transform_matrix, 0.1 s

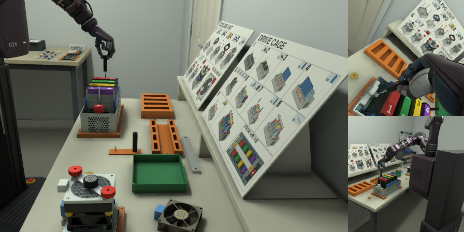R 466 63 232, 2 -1 -100, 94 34 2, 7, tips 13 27 104, 20 45 105, 5 48 106, -9 35 50, -18 34 46. Base. Camera 994 -1005 458, -20 91 -37, 97 24 6
matrix: -0.339 0.941 0.022 0.466 0.941 0.339 -0.014 0.063 -0.021 0.016 -1.000 0.232; gripper: 0.007; thumb: 0.013 0.027 0.104; index: 0.020 0.045 0.105; middle: 0.005 0.048 0.106; ring: -0.009 0.035 0.050; little: -0.018 0.034 0.046
base: 0.000 0.000 0.000

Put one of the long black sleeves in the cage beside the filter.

matrix: -0.343 0.939 0.034 0.466 0.939 0.344 -0.023 0.063 -0.033 0.025 -0.999 0.227; gripper: 0.000; thumb: 0.013 0.032 0.103; index: 0.019 0.045 0.105; middle: 0.005 0.044 0.104; ring: -0.009 0.035 0.051; little: -0.018 0.034 0.045
